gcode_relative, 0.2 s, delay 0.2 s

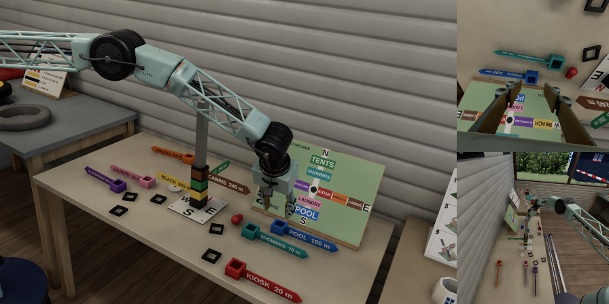R 554 -1003 130, 45 4 -89, -6 100 2, 66. Camera -446 -1372 839, 78 45 -44, 53 -84 8

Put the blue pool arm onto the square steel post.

G91 G1 X1.6 Y-0.3 Z-8.9 A-0.1 B-0.4 C0.0 S65.7
